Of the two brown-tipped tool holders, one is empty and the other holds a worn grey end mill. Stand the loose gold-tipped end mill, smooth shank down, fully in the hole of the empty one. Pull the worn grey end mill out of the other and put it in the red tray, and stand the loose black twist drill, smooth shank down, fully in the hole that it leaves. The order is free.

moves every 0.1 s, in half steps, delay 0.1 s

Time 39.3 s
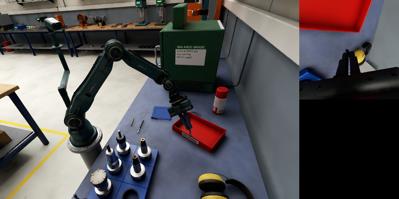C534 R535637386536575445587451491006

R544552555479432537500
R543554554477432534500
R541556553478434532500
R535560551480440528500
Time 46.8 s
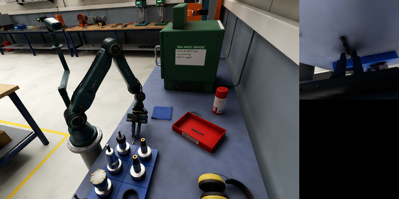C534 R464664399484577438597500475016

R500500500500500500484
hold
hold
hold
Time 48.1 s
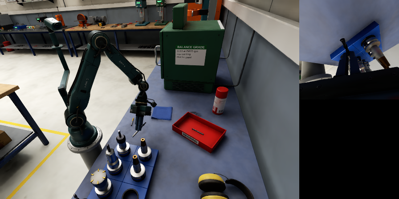C534 R471643394482580442573471438006

R526446457491572453500
R523448455490572455500
R518452456490572457500
R513454451489572459500
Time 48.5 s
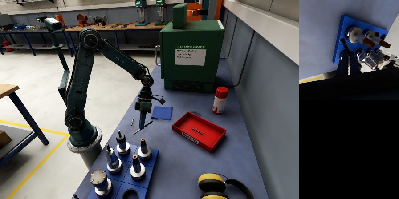C534 R477631385480582447519450415006

R512454451487572458500
R508456449485572457500
R504458448484574459500
R500460446484574459500
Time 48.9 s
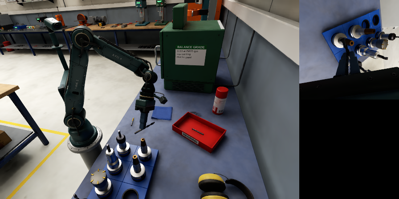C534 R479622375479584450459446426006

R499464445484574461500
R496468446483572463500
R493470443481574462500
R489472442478576463500
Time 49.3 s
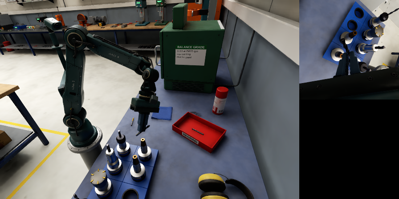C534 R479614363477585453415458467006

R485476442478576463500
R482482443478572465500
R480492444481564468500
R480504449483556473500
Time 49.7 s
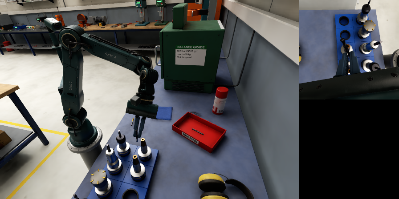C534 R476609351474584453404483523006

R481516462488538482500
R486524475493522491500
R494516489
R497506497
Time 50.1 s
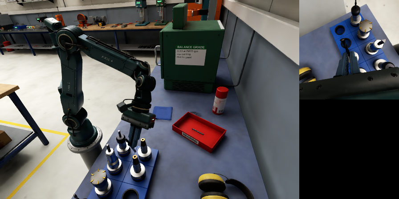C534 R472612343471584454414499551006

R500500500
hold
R500500500
R500506500498500499500
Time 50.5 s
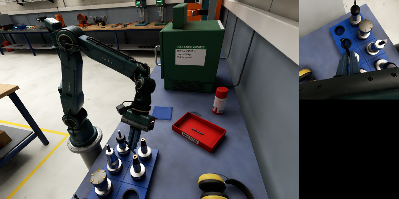C534 R472612342471584454414499552006

R500510500
R499512502
R499512502
R500512500
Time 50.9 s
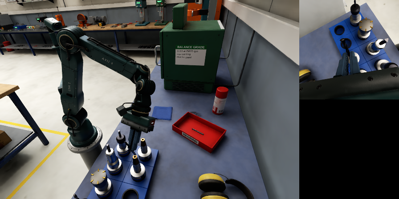C534 R471614342472584453414500552006

R498510499
R497506497
R499504497
R499502497
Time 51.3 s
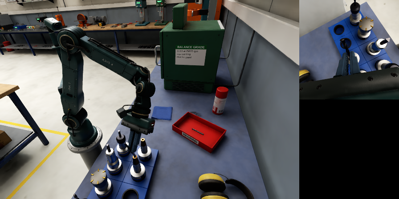C534 R471616342472584453414500552006

R499502497
R497502497
R500502500497500503500
R501502503489500506500
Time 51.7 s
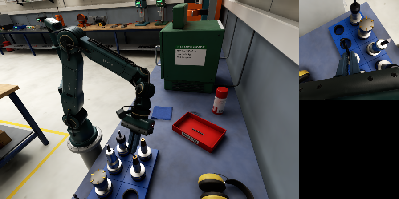C534 R471617341472584453414500552006

R504500506484500508500
R504500506483500510500
R504502506483500510500
R504502506484500508500
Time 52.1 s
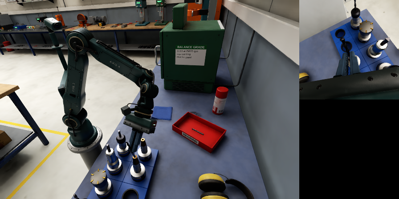C534 R472617343466576445414500552006

R504502506486500507500
R504502506488500508500
R504504506488500508500
R504506506489500506500
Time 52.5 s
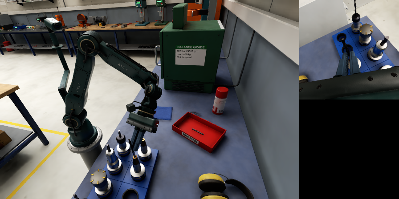C534 R472617344462568437414500552006

R503508503
R501510503
R500512500
R500514500
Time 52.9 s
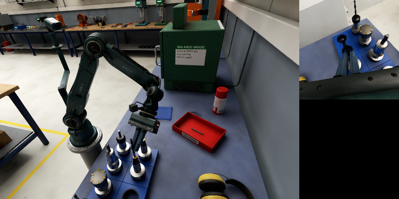C534 R473619344460564434414500552006

R500512500
R500512500
R500512500
R500510500
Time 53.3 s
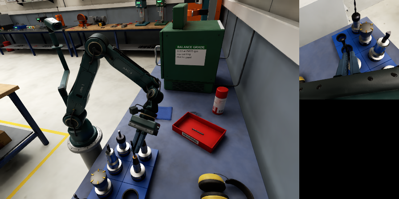C534 R473622344461564434414500552006

R500508500
R500508500
R502508501
R502508501
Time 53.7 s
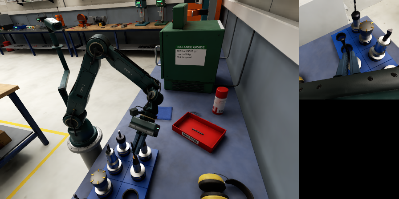C534 R473623344461564434414500552006

R500512500
R500500500
hold
hold
